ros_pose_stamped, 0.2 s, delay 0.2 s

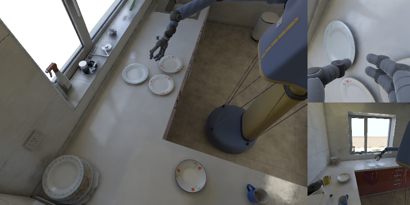R 899 -91 101, 43 42 -80, -57 -56 -60, 30, tips 0 -27 177, 15 25 178, -15 25 178. Base. Camera 622 1002 1253, 13 -50 -86, -97 -23 -2
pose: {position: {x: 0.8992, y: -0.0910, z: 0.1007}, orientation: {x: -0.874, y: 0.368, z: -0.125, w: 0.291}}
gripper: {position: 0.0295}
thumb: {thumb_x: 0.0000, thumb_y: -0.0269, thumb_z: 0.1765}
index: {index_x: 0.0152, index_y: 0.0252, index_z: 0.1780}
middle: {middle_x: -0.0152, middle_y: 0.0251, middle_z: 0.1780}
base: {forward: 0.0000, left: 0.0000, turn_left: 0.000}

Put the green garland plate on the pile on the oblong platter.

pose: {position: {x: 0.9036, y: -0.0867, z: 0.0876}, orientation: {x: -0.874, y: 0.368, z: -0.124, w: 0.291}}
gripper: {position: 0.0264}
thumb: {thumb_x: 0.0000, thumb_y: -0.0229, thumb_z: 0.1755}
index: {index_x: 0.0152, index_y: 0.0221, index_z: 0.1776}
middle: {middle_x: -0.0152, middle_y: 0.0220, middle_z: 0.1776}
base: {forward: 0.0002, left: 0.0001, turn_left: 0.001}
